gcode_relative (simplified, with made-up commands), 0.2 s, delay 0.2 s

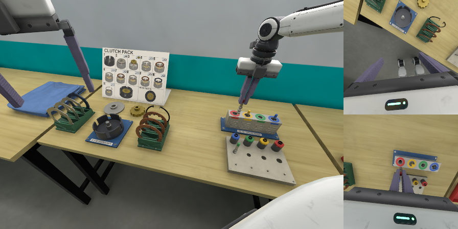R 445 -509 176, -1 1 -100, -62 -78 0, 9. L 493 87 350, 0 0 -100, 0 -100 0, 128. Base. Camera 146 -36 516, 68 -32 -66, -43 -91 0

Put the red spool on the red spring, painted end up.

T1 G91 G1 X1.6 Y-0.4 Z-4.6 A0.0 B0.0 C0.0 S4.9
